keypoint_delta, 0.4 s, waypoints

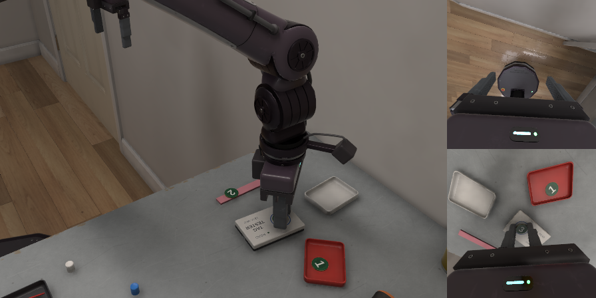R 92 547 556, 5 100 -1, -28 0 -96, 24. L -272 477 1102, 0 100 0, 69 0 -72, 110. Camera 575, 0 60 80, 100 0 0

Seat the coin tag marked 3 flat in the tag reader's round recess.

R499501500502501506499501494 L500500500500500500500500500
